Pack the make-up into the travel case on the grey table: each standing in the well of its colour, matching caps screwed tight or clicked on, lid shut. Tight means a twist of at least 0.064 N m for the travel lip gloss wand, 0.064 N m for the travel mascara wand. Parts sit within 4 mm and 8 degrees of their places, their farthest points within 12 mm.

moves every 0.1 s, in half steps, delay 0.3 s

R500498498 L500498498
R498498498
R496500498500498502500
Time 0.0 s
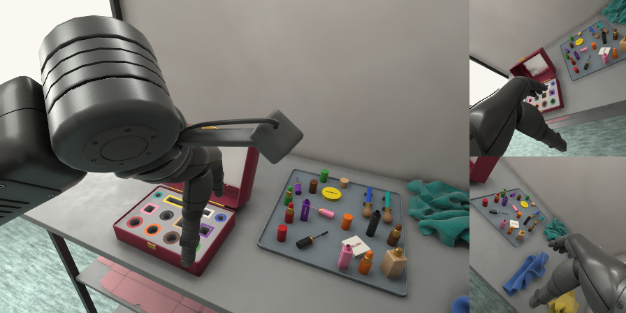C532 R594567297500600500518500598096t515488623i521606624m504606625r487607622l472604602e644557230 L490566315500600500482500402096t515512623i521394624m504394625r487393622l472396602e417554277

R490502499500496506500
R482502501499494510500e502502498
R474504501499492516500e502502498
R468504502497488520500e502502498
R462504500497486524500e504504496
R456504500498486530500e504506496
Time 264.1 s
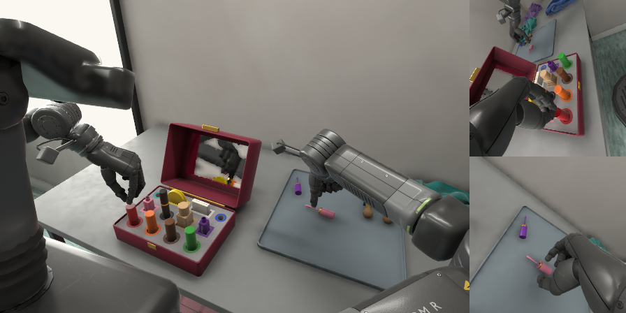C532 R555623393500600500552500586018t515524624i515570625m506543575r490540566l479539559e576573299 L437610377500600500400500493000t515459624i524450625m506450625r490458560l479459554e338578367

hold
hold
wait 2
R498496498
R496496498 L498498498
hold
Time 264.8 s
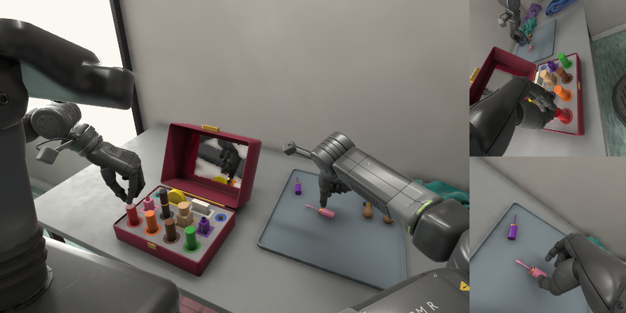C532 R560625395501600500554500584018t515524624i515570625m506543575r490540566l479539559e576575300 L437610377500600500400500493000t515459624i524450625m506450625r490458560l479459554e338578367

hold
hold
R500512500 L498506496
R502526500e500504502 L498514494
R502538498 L498518496
R500538498 L500516498
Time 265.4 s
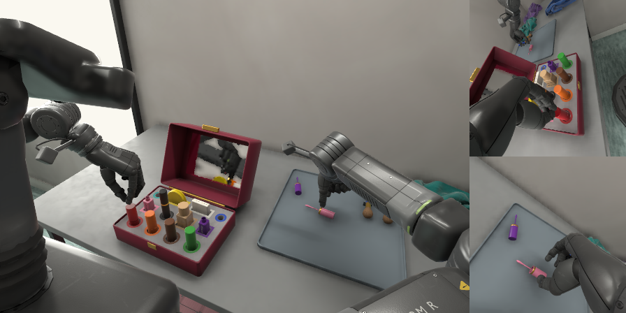C532 R560625395501600500554499584018t515524624i515570625m506543575r490540566l479539559e576575300 L437610377500600500400500493000t515459624i524450625m506450625r490458560l479459554e338578367

R498536498 L500514498
R498526498 L498516498i500504499m500503499
R500514500 L498522498t501493498i499503499
L498526500t501491498i499503499m499503499r500500499l500500499
Lt500490497m499503498r500500498
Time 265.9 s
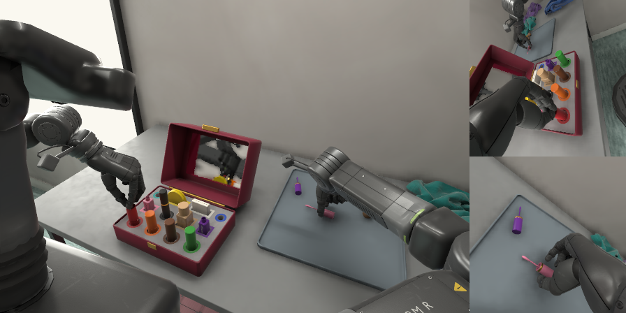C532 R560634395501600500554499584018t515524624i515570625m506543575r490540566l479539559e576578301 L437613377500600500400500493000t515459624i523451625m506450625r490458560l479459554e337580367

Lt501489496i499504498m499504498r500499497l500499498
L498526498
hold
hold
Lr500500498l500500499
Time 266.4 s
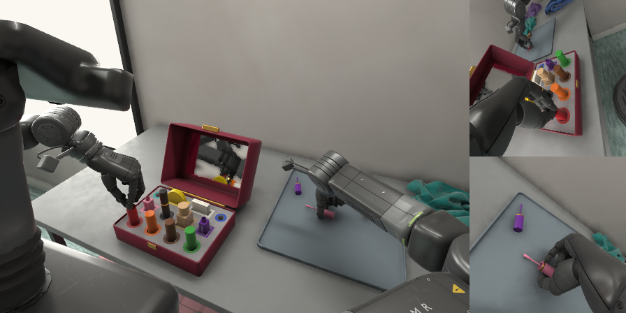C532 R560636395501600500554499584018t515524624i515570625m506543575r490540566l479539559e576579301 L437613377501600500400501493000t515458624i524451625m506452624r490458558l478459553e337580367

hold
R500498502
hold
R500498502
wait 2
R500500502t500504500i500496500 L496528500
L496532500
Rt500504500i500496500 L496534500
R498500502t500504500i500495500 L496536498
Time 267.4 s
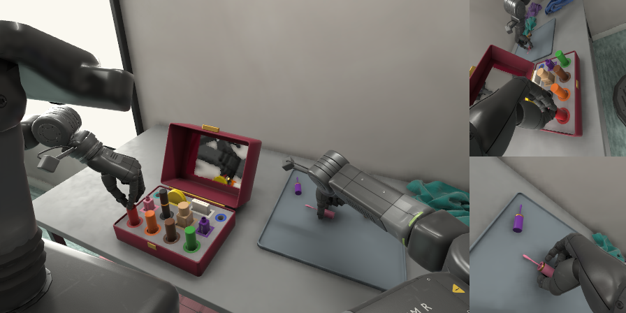C532 R560636395501600500554499584018t515524624i515570625m506543575r490540566l479539559e576579301 L437613376501600500400501493000t516458624i524451625m505452624r490457556l478458551e337580367

hold
Rt500504500i500495500
R500500502t500503500i501495500 L500500502500500500500
Rt500500499i500499500
Rt500503499i500496499m500500498r500500499l500500499 L500502502r500499500
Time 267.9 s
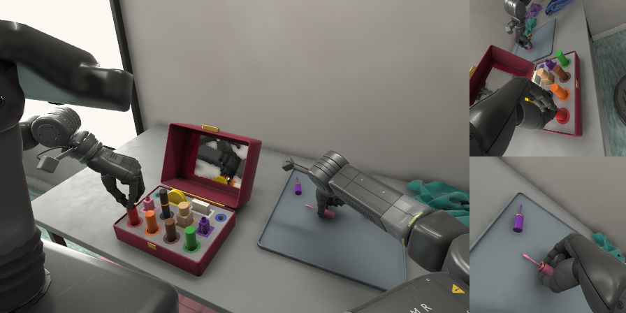C532 R560636395501600500554499584009t515530624i515563625m506543575r490540566l479539559e576579301 L437613376501600500400501493000t516458624i524451625m505452624r490457556l478458551e337580366

Rt500505499i500498499m500500497r500500497l501500498
Rt501506499i501496499m500500497l501500497
Rt501509498i501493498m500500497r500500497
Rt501512497i502488496m500500497r500500497l500500497 L498504500
Rm500500497r500500497 L498508500
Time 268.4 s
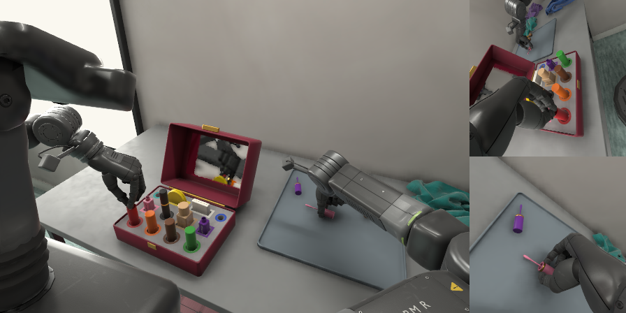C532 R560636396501600500554499584007t515530624i515561626m506544573r490540565l479539559e576579301 L438613377501600500400501493000t515457623i524451625m505452624r490457556l478458551e337580367

Rm500500497r500500497l501501498 L498514498
Rm500500497r500501497l501501498 L498518498
Rm500500497l500501498 L498524498
L498528500
Rm500500497r499501498l500501498 L496530500
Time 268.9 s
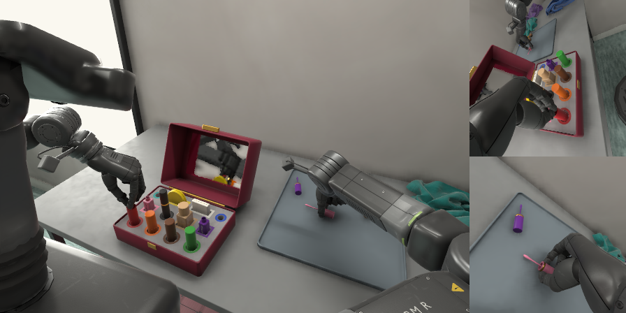C532 R560636396501600500554499584006t515531624i516560625m506544569r490540560l479539555e576579301 L438613377502600501400502493000t515457623i524451625m505452624r490457556l478458551e337580366

hold
hold
Rt502512497m500501498r500501499l500501499 L496534500
L496536500
L496538500
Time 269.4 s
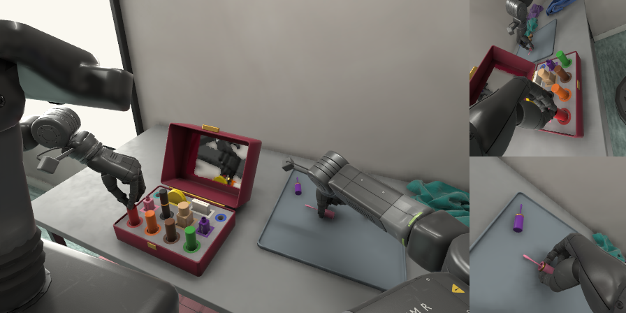C532 R560636395501600500554499584006t515531624i516560625m507544564r490542557l479541552e576579301 L438613377502600501400502493000t515457623i524451625m505452625r490457556l478458551e337581366

L496540500
hold
L500500504500500500500
hold
R500498502
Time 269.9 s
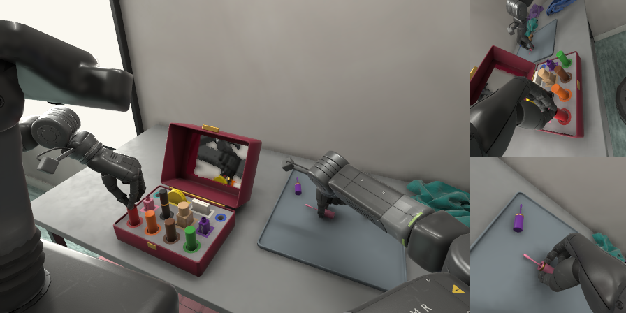C532 R560636395501600500554499584006t516531624i516560625m507545562r490542556l478542551e576579301 L438613377503600501400503493000t515457623i524451625m505452625r490457556l478458551e337581366

L498502496
Lt501491497
R498492496 L498500498t501493498i499503499m500502499
R498476498 L498498498t500502500i500495500m501493500r500502503l500500501
R486458495500496498500 L498496498t500514501i500485501m501483501r500502507l501502506
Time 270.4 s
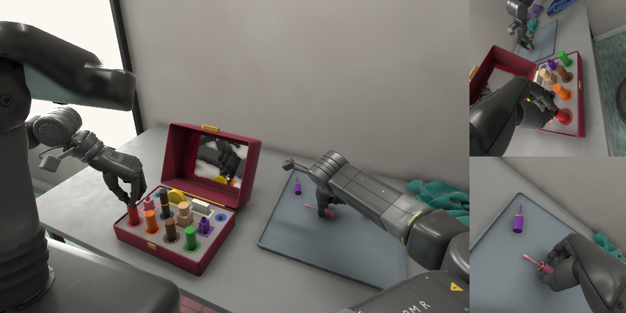C532 R560636396501600500554499584006t516531624i516560625m507545562r490542556l478542551e576579301 L438613378503600501400503493000t515457623i524451625m505452625r490457556l478458551e337581367

R461452486502490494500 L498492498t500519501i500481500m501482500r500502508l501502507
R435452477503484488500 L500484500500498500500t500518501m500486501
R412452471503478484500 L500474502500496502500t500509500m500493500r500501503l500501503
R400454465503474482500e491470513 L502470504498492504500t500503500
R394454463503472482500e487464519 L503476510498484508500r500500501
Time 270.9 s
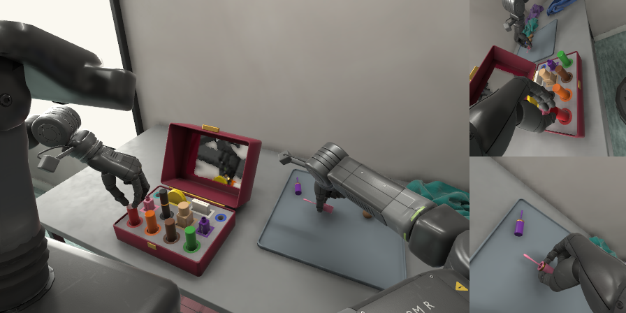C532 R557629395503600501551498586006t516531624i516560625m507545562r490542556l478542551e576577300 L438613377502600501400503493015t515468624i524438626m507437625r490459562l479460556e337581366

R394454463503472482500 L503482516499476512500r500500501
R396454463501472482500 L505486520499468514500
R396452465503472482500 L507486522499466514500
R394454465503472482500 L507486522497466516500
R392456468503472482500e457454552 L505486524497464518500
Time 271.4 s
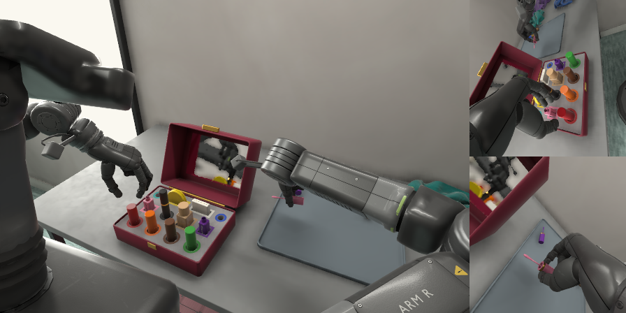C532 R533617386518598507529488595006t516531624i516560625m507545562r490542556l478542551e574569304 L438607380497600500402497482032t515477624i524431625m506430625r490460566l478461559e341577369

R392460472503470480500e445448557 L505486524499464516500
R392464474503470480500e435448557 L505486524499466516500
R389466478505468478500e427450560 L505486524499466516500
R389470484505468478500e417456560 L507488524497464518500
R393476492503468478500e417462554 L507488524497466516500
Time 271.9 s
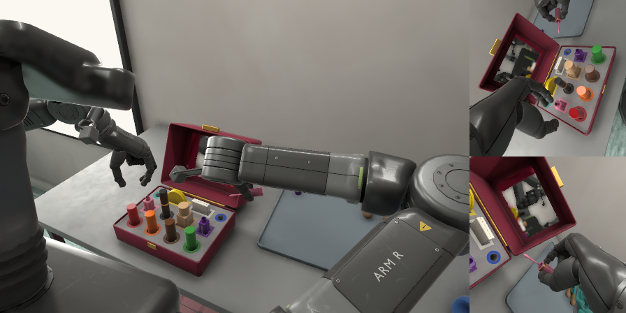C532 R506606379532593516502482598006t516531624i516560625m507545562r490542556l478542551e563558316 L439604386484598494414483452032t515477624i524431625m506430625r490460566l478461559e350571375

R396480497503466478500e416464546 L507484524499466516500
R398486503505466478500 L505486522499464518500
R402490509505466480500 L505486522499464518500e543466510
R407498515505466480500 L505486524499466516500e542472508
R411502519505468480500 L507486524499466516500e544476508
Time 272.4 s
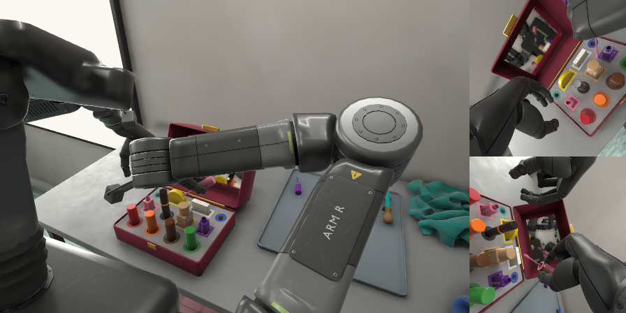C532 R478599376544585530470482594006t516531624i516560625m507545562r490542556l478542551e542546330 L440600392473595485436470429032t515477624i524431625m506430625r490460566l478461559e360564380

R411506523505468478500i501490497r500501500 L507488524497466516500e544470504
R413506527505466478500e435514527 L507486524497466516500e544452496
R413508527505466478500e442536533 L505486522499464518500e546444490
R419510528505466480500e450552537 L505486522499464518500e547444486
R424510532505468480500e453546528 L505486524499466516500e547448484
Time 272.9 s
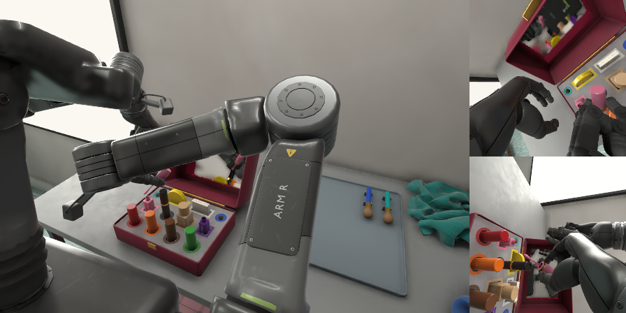C532 R453598381548574547441488580006t516531624i516560625m507545562r490543556l478542551e521543339 L441597399465590472467461414032t515477624i524431625m506430625r490460566l478461559e372556382

R446510541505472484500e471540522 L505486524499466516500e551454483
R485514551503482490500e503548520 L505488522499468516500e557464487
R517512553e527544513 L505486520499470514500e554476491
R526510541e528536509 L505490518499474512500e544486494
R519504523e520526505 L503492512499480510500e536490494
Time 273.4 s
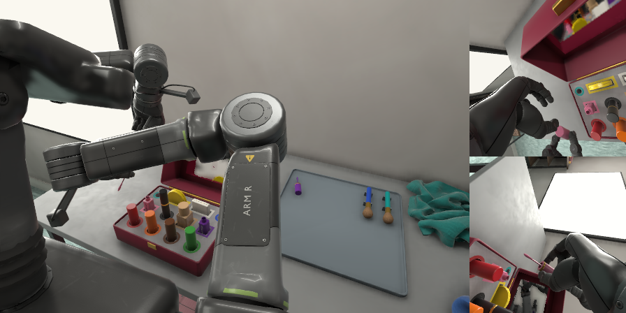C532 R433600391546563563420499559006t516532624i515561625m507545562r490543556l478542551e507553346 L442594405463583459502456410032t515477624i524431625m506430625r490460566l478461559e384543378

R508500508e510518503 L500492508498486506500e526490493
L500492504500492504500e520492495
hold
hold
hold
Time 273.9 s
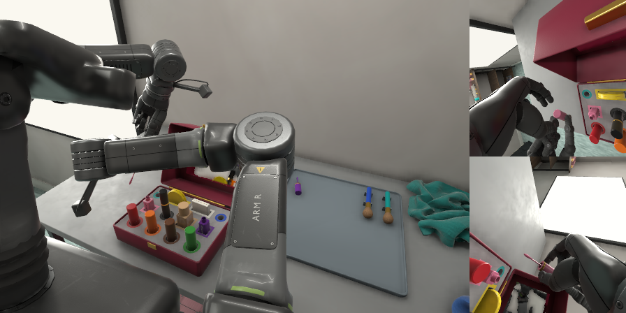C532 R436603400545562565418500557006t516532624i515561625m507545562r490543556l478542551e512561349 L442592409465579450525456414032t515477624i524431625m506430625r490460566l478461559e395538376

L502500498500500500500
hold
R502498494 L502498496
L504498496
hold
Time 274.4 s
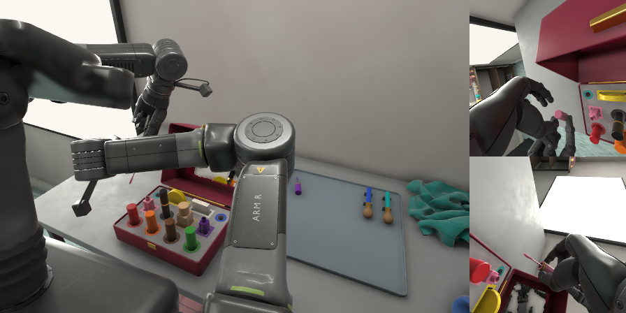C532 R436603400545562565418500557006t516532624i515561625m507545562r490543556l478542551e512561349 L442592410465579449527456414032t515477624i524431625m506430625r490460566l478461559e396537376

hold
hold
L497506490500502504500
L495514482500502506500
L491522478500502504500
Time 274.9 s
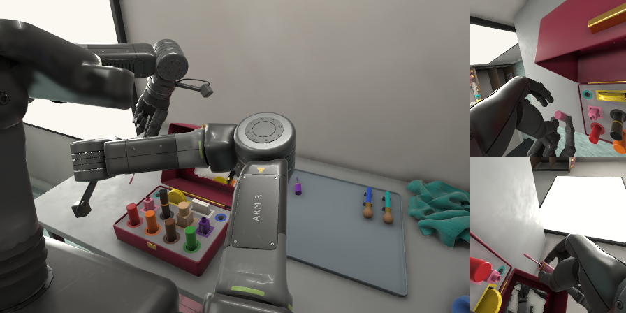C532 R436603400545562565418500557006t516532624i515561625m507545562r490543556l478542551e512561349 L443592409465579449527456414032t515477624i524431625m506430625r490460566l478461559e396537376

L489524479
Rt500511497 L489522483
L493514486
L497506490
hold
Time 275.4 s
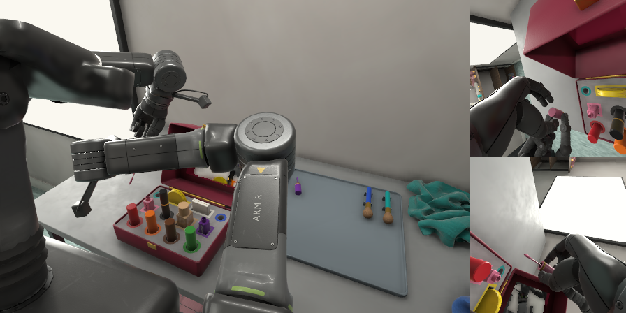C532 R436603400545562565418500557006t516532624i515561625m507545562r490543556l478542551e512561349 L440597405462578450527457414032t515477624i524431625m506430625r490460566l478461559e394538376

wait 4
L500496498
hold
hold
hold
Lt500495500i500504500m500505500
hold
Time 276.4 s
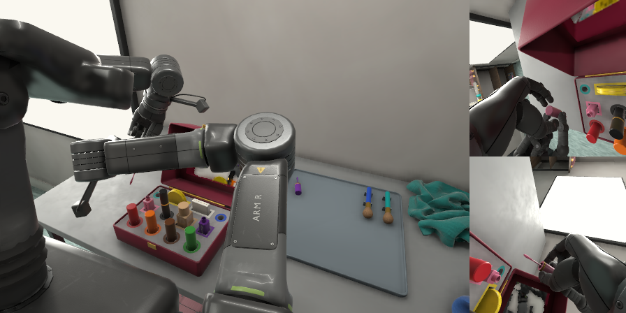C532 R436603400545562565418500557006t515532624i515561625m507545562r490543556l478542551e512561349 L440598404462578450527457414032t515477624i524431625m506430625r490460566l478461559e392538376

L500500496t500495500i500504500m500505500
Lt500495500i500504500m500505500
Lt500496500i500504500m500505500
Lt500496500i500505500m500505500
L502496498t499495500i500505500m500505500
Lt499500500i500505500m500501500
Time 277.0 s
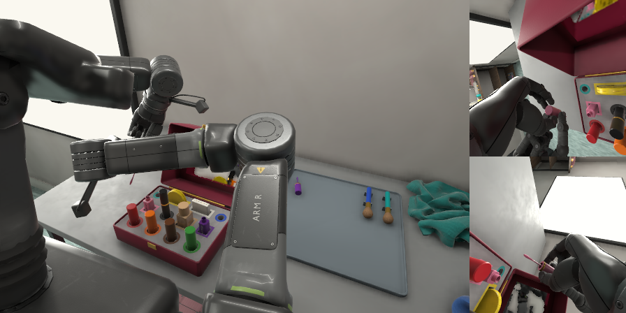C532 R436603400545562565418500557006t515532624i515561625m507545562r490543556l478542551e512561349 L439598404462578450527457414018t515470624i524436625m506437625r490460566l478461559e392539376

Lt500496499i499501500m500502499
Lt501491497i499502499m500503498r500500498l501499499
Lt501488496i499503498m499505497r500500497l501499497
R502498498t501506498i501494498 Lt501491497m499504498
R502500498t501500500i500499500 Lr500500497l501500497
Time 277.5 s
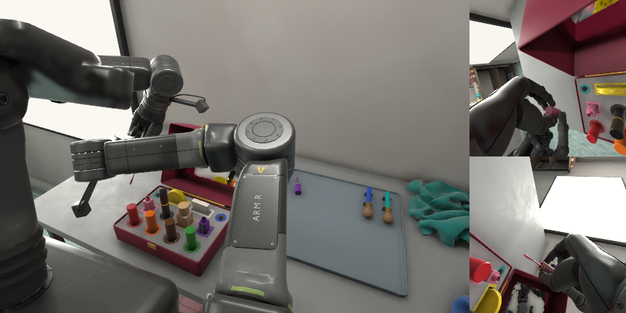C532 R436603400545562565418500557006t515532624i515561625m507545562r490543556l478542551e512561349 L439598404462578450527457414014t515469625i524440626m507440626r490460566l478461559e392538376

R502500498t500499500i500501500 Lr500500497
Rt500499500i500502500 Ll500500498
R498492492t501498500i500502500 Lt500493498r500500497l500500498
R489482481t501497500i500503500
R486470467502502502500t500494500i499506500m500499504r500498503l500499503 Lr500499497l500499498
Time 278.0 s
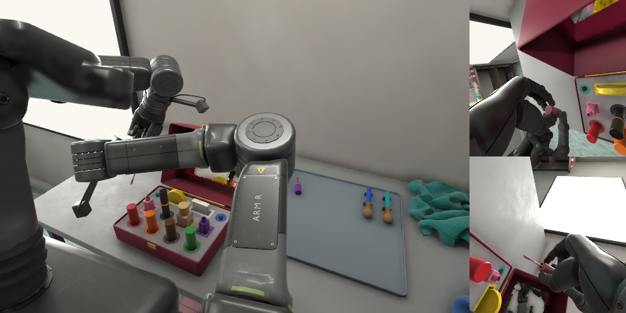C532 R436603400545562565418500557009t515530624i515562626m507545562r490543556l478542551e512561349 L439598404462578450527457414012t515467624i524439625m506440625r490460561l479461555e392538376

R492466456504508504500i500505500r500499503
R510474455504516508500t500497500m500499508r500498506l501498506 L502496494502500500500
R536490464507524514500m500500505r500500504l500499503 L503496490508498496500r499499499l500499499
R555502473509530518500m500500506r500499502 L503492484514496491500
R563510477511534517500m500499503r500500502l500500502e522508499 L505490478519494487500
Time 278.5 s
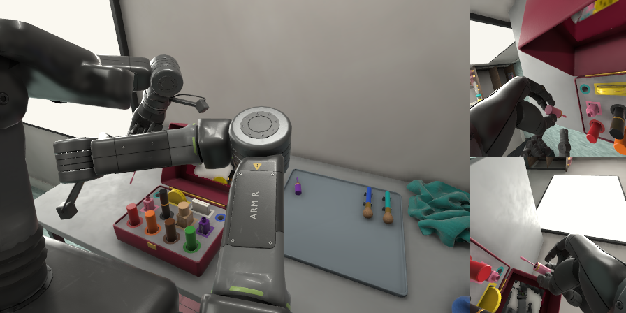C532 R434598393546561564420497560017t515524624i515569626m507544566r490542559l478541553e510558348 L439598404463578450527457414013t515467624i524439625m506440625r490459558l479460552e392538376

R563510477511534517500m500500502e520504497 L505486472525494485500i499504499r500499499
R561510477511534517500m499500502r500500502 L504484468529492480500
R563510477509534518500r500500502l501500502 L504484464531492478500e460472470
R563510477509534518500m500500501e522512499 L504486464533490478500
R563510479509534518500e518486491 L506484464533490480500
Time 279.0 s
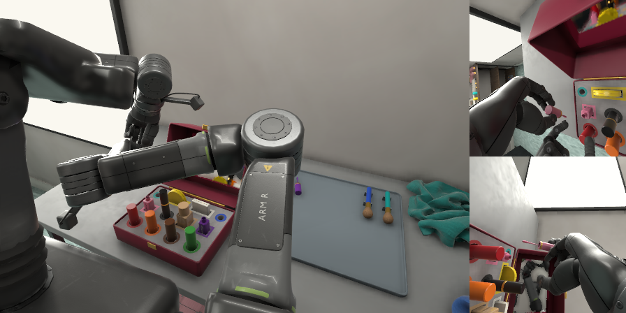C532 R449599386552564556441480578017t515524624i515569626m507543573r490541564l478540558e515559347 L441597400473588462527469409013t515467624i524439625m506440625r490458557l478459552e386535373

R563510479511534517500r500499501l500499501e515468485 L506484464531492480500e471486479
R563510477511534517500e513462483 L504488466527492481500e472502493
R563510479509534518500e513464481 L503492472523494483500e480508501
R567510482509534518500e517462479 L503498480517494489500
R567510484509532518500e517462477 L503508486510496493500
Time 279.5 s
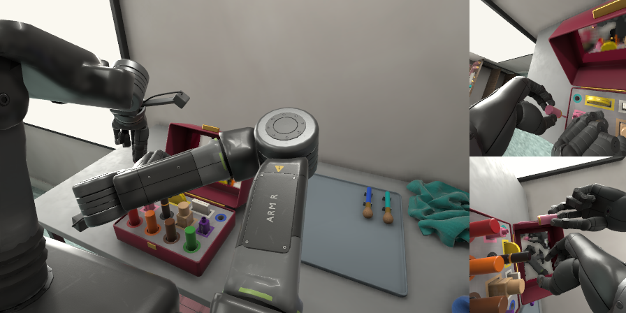C532 R465603381557569546470465589018t515524624i515569626m507543574r490540566l479539560e520558346 L442594392493599488530491405013t515467624i524439625m506440625r490458556l478459552e377529366

R569510486509534518500e519464477 L504512492506498498500
R571508488511534517500e519464475
R572508490511534517500e519466473
R574508494511534517500e523464471
R574510496509532518500e522466469
